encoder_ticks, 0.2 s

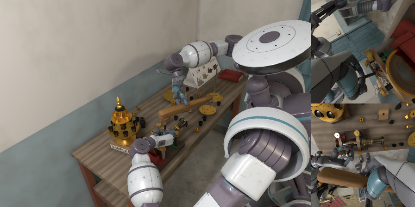R joints 120 63 -91 124 131 -83 113, 449 -112 324, -64 73 -26, 7 -29 -96, 31, tips 12 33 152, 30 83 154, 6 87 155. L joints 54 40 -44 117 118 -57 -155, 542 -65 173, 39 -91 -13, 92 38 10, 0, tips 24 -45 133, 28 -67 136, 9 -56 79. Torso joints 462. Base. Camera 113 775 983, 41 -72 -56, -89 -45 -7
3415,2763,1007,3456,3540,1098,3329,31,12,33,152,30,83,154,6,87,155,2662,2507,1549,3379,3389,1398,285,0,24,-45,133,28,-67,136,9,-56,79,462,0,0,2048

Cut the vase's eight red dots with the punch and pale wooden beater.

3412,2758,1007,3455,3539,1102,3331,16,13,56,145,30,67,150,6,79,153,2653,2510,1556,3372,3397,1391,269,0,26,-59,126,30,-53,127,9,-55,79,462,0,0,2048
